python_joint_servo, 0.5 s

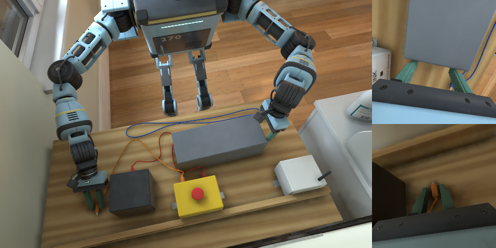R joints 108 48 -92 63 -115 33 32, 758 -432 19, 72 -2 -69, -3 -100 0, 27. L joints 104 36 -63 79 -100 98 -48, 608 235 87, 1 -14 -99, -100 -5 0, 72. Torso joints 361. Base. Camera 989 -84 869, -51 3 -86, 16 98 -6
right.servo_j([1.886, 0.831, -1.614, 1.092, -2.009, 0.579, 0.551])
right.gripper.move(0.027)
left.servo_j([1.822, 0.626, -1.102, 1.375, -1.754, 1.718, -0.837])
left.gripper.move(0.072)
torso.move(0.361)
base.move(0.000, 0.000, 0.000)

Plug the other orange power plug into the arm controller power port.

right.servo_j([1.867, 0.818, -1.612, 1.063, -2.002, 0.557, 0.538])
left.servo_j([1.822, 0.618, -1.101, 1.369, -1.749, 1.714, -0.840])
